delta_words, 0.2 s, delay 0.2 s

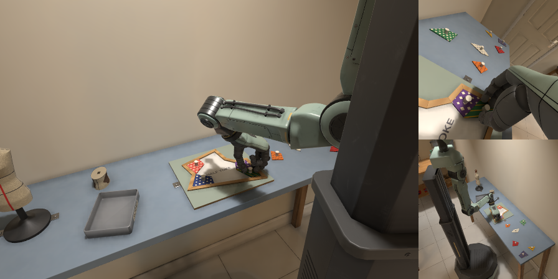R 110 518 686, 0 100 0, 96 0 29, 19, tips 20 37 149, 31 75 150, 8 74 150, -13 48 79. Base. Camera 552, -2 51 86, 100 5 0

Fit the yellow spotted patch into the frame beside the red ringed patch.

R right 24 up 37 away 18 ccw 7 open 3t500499500i500502500m500502500r500500500
